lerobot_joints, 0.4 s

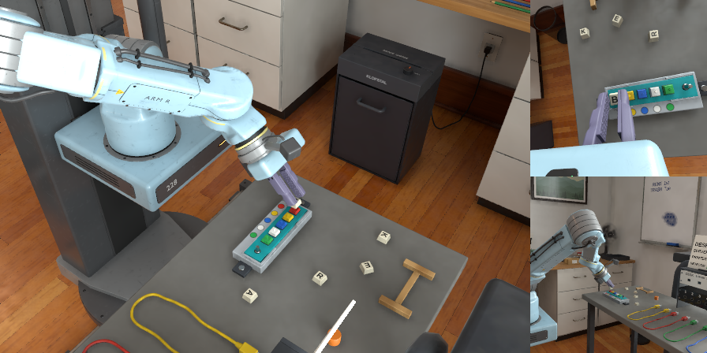R joints -108 -54 -94 143 -136 59 -101, 486 -61 881, 68 1 -74, 0 -100 -1, 13. Torso joints 426. Camera 819 -597 1529, -42 59 -69, 81 58 0
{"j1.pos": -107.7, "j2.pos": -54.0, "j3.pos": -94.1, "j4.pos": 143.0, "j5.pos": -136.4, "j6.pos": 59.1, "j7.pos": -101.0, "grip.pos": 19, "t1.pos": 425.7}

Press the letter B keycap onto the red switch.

{"j1.pos": -108.7, "j2.pos": -53.1, "j3.pos": -95.3, "j4.pos": 140.6, "j5.pos": -129.1, "j6.pos": 56.3, "j7.pos": -105.5, "grip.pos": 12, "t1.pos": 425.7}
